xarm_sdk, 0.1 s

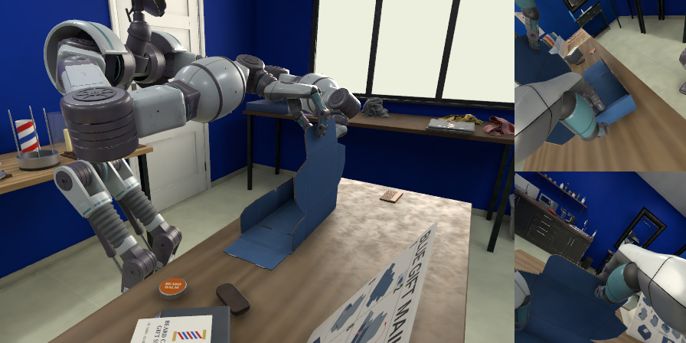R 757 -161 279, 46 -13 -88, 84 -25 48, 0, tips 20 49 153, 27 67 155, 5 68 155. L 758 9 98, 1 -3 -100, 30 95 -3, 29, tips 22 -33 153, 30 -84 155, 6 -81 154. Base. Camera 853 -1025 461, -27 90 -33, 96 29 1
right.set_servo_cartesian([757.2, -161.4, 279.5, 151.3, -0.2, 73.6])
right.set_gripper_position(0)
right.move_thumb(19.9, 49.4, 153.0)
right.move_index(27.4, 66.6, 155.2)
right.move_middle(5.1, 68.0, 154.6)
left.set_servo_cartesian([758.1, 9.0, 98.4, -178.5, 0.9, 162.3])
left.set_gripper_position(209)
left.move_thumb(21.6, -32.9, 152.9)
left.move_index(29.8, -83.5, 154.8)
left.move_middle(5.8, -81.5, 154.1)
base.move(0.0, 0.0, 0.0)

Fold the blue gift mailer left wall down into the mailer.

right.set_servo_cartesian([762.4, -163.9, 272.1, 136.9, -0.2, 73.7])
right.move_thumb(22.3, 74.5, 142.5)
right.move_index(28.5, 47.5, 147.2)
right.move_middle(6.1, 61.0, 151.5)
left.set_servo_cartesian([758.7, 10.8, 85.4, -179.6, 0.1, 162.5])
left.set_gripper_position(243)
left.move_thumb(21.6, -33.1, 152.9)
left.move_index(29.7, -83.2, 154.3)
left.move_middle(4.8, -92.1, 159.2)
base.move(0.0, -0.1, 0.0)
